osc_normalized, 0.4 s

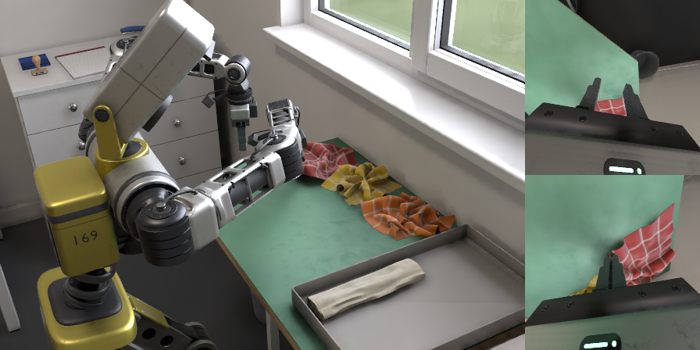R 518 198 55, 29 24 -93, 16 94 30, 2. L 422 313 106, 0 0 -100, 41 91 0, 41. Base. Camera -151 -1078 875, 35 79 -50, 90 -44 -5

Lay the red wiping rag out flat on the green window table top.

[0.000, 0.000, 0.000, 0.000, 0.000, 0.000, 1.00, 0.338, 0.174, -0.187, 0.003, 0.001, 0.314, 0.26, 0.000, 0.000, 0.000]
